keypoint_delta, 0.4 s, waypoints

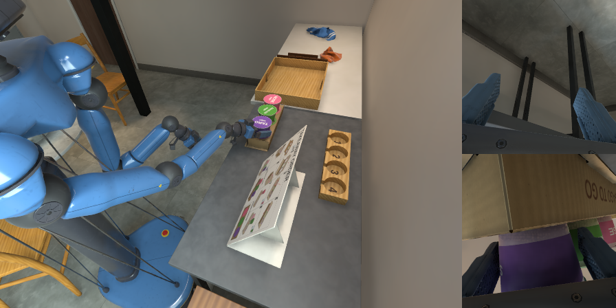R 108 709 850, 79 38 48, -51 0 86, 94. L -197 805 824, 51 85 13, -24 0 97, 94. Base. Camera 792, -4 72 69, 100 6 0

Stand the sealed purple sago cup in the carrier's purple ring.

R450456468495511497497511498 L500500500 B500500500
